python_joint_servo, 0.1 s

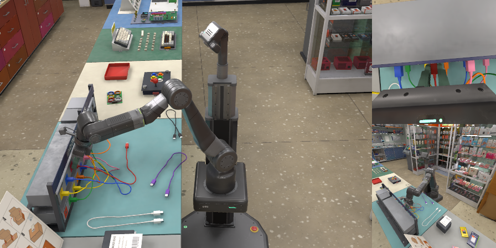R joints 62 35 60 -10 63 27, 280 -617 157, 3 -40 -92, -100 -8 0, 17. Torso joints 315. Base. Camera 1596 -12 1228, -83 -8 -54, -8 100 -3
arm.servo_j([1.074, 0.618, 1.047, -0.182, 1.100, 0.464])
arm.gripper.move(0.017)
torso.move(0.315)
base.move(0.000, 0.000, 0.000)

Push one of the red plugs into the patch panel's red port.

arm.servo_j([1.073, 0.617, 1.049, -0.185, 1.095, 0.467])
arm.gripper.move(0.028)
